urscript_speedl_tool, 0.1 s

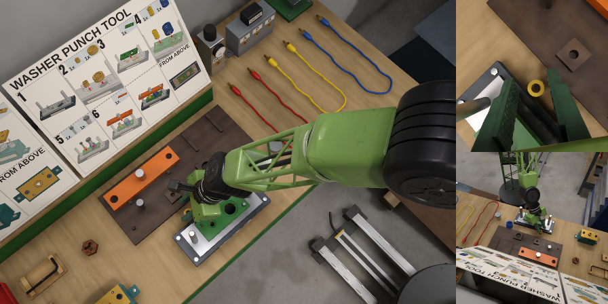R -115 1056 261, -49 86 -10, -20 0 98, 34. Camera 1118, 0 93 37, 100 0 0

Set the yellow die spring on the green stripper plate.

speedl(in_tool([-0.008, 0.001, 0.015, 0.00, 0.00, 0.00]), a=5)
rq_move(172)
